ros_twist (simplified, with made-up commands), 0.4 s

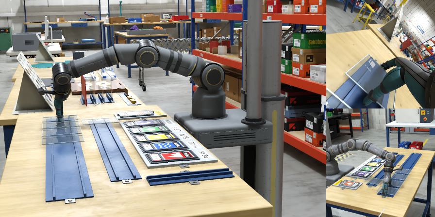R 626 -125 8, 2 -1 -100, 0 -100 1, 81, tips 13 -11 103, 18 89 104, 3 90 105. Base. Camera 642 1800 423, -21 -96 -20, -97 22 -2

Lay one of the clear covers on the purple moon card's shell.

twist: {linear: {x: -0.001, y: 0.000, z: -0.001}, angular: {x: 0.00, y: 0.00, z: 0.00}}
gripper: {position: 0.068}
thumb: {thumb_x: 0.000, thumb_y: 0.006, thumb_z: 0.002}
index: {index_x: 0.002, index_y: -0.002, index_z: 0.001}
middle: {middle_x: 0.000, middle_y: -0.022, middle_z: -0.001}
cmd_vel: {linear: {x: 0.000, y: 0.000}, angular: {z: 0.000}}
